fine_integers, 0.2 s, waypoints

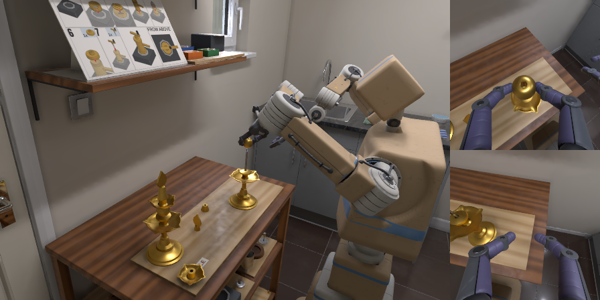R 469 -201 1028, 70 13 -71, 18 -98 0, 33, tips 0 -25 146, 0 24 146. L 501 1 1094, 57 -33 -75, -51 -86 0, 31, tips 0 23 145, 0 -25 146. Base. Camera 26 1028 1550, 45 -80 -40, -86 -51 4
46853,-20077,102802,-28302,-2544,-11713,3261,0,-2472,14609,0,2449,14631,50147,115,109369,26846,-7279,10061,3140,0,2279,14525,0,-2521,14619,0,0,0

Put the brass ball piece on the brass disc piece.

46820,-19977,102840,-28304,-2551,-11718,3345,0,-2457,14548,0,2455,14632,50169,74,108397,26854,-7284,10056,1688,0,-1027,12919,0,2274,11722,-13,47,-1
